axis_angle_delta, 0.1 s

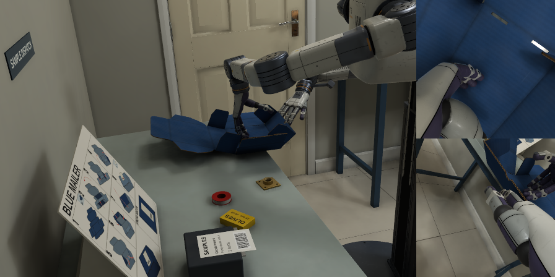R 263 -273 780, 13 21 -97, 55 80 24, 27, tips 55 104 74, 27 143 97, 4 149 108, -17 145 97, -39 120 88. L 421 -139 857, -69 12 -71, -70 11 70, 96, tips 15 17 120, 21 -109 122, 2 -109 124, -13 -112 118, -28 -109 99. Base. Camera 514 1348 1440, 6 -92 -39, -100 -2 -9

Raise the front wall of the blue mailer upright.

right position: 0.6 1.2 2.6; rotation: -0.55 0.32 -0.77 6.0; gripper: 2.8; thumb: -0.1 0.1 0.0; index: 0.0 0.0 0.0; middle: 0.0 0.5 -0.6; ring: 0.0 0.0 0.0; little: 0.0 0.3 -0.4
left position: -0.2 0.1 -0.7; rotation: 0.06 0.99 -0.09 1.5; thumb: -0.1 0.0 0.0; index: 0.0 -0.1 -0.1; middle: 0.1 -1.3 -0.3; ring: 0.0 0.0 0.0; little: 0.0 0.0 -0.1
base: 0.0 0.0 0.0
